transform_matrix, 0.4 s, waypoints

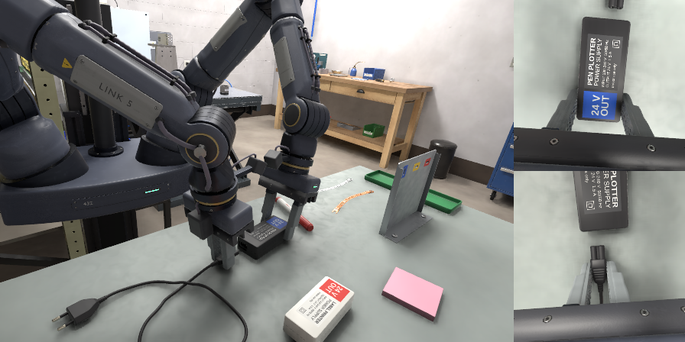R 487 85 19, -4 16 -99, 97 25 0, 18. L 461 224 20, 7 -25 -97, -97 -25 0, 50. Camera 848 -125 359, -74 55 -39, 57 82 7
right matrix: -0.247 0.968 -0.044 0.487 0.955 0.251 0.157 0.085 0.164 -0.003 -0.987 0.019; gripper: 0.018
left matrix: 0.237 -0.969 0.067 0.461 -0.937 -0.247 -0.247 0.224 0.256 -0.005 -0.967 0.020; gripper: 0.050

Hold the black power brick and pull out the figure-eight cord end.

right matrix: -0.248 0.968 -0.030 0.492 0.962 0.250 0.108 0.066 0.112 -0.002 -0.994 0.014; gripper: 0.000
left matrix: 0.237 -0.969 0.069 0.461 -0.937 -0.247 -0.247 0.224 0.256 -0.006 -0.967 0.020; gripper: 0.040
